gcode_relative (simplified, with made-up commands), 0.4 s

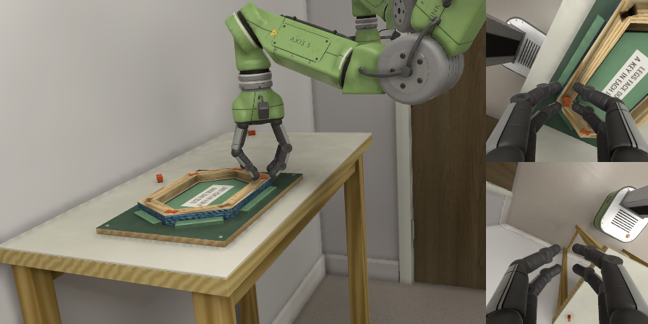R 300 -510 111, 0 0 -100, -47 88 0, 17, tips 18 -17 147, 18 16 147, -18 16 146, -18 -17 147. L 349 133 50, 0 0 -100, 87 50 0, 17, tips 19 16 146, 18 -17 147, -18 -16 147, -18 16 147. Base. Camera -62 1024 326, 44 -86 -25, -90 -43 -9

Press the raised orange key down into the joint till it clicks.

T2 G91 G1 X-11.8 Y-6.8 Z0.4 A0.0 B0.0 C0.0 S17.2
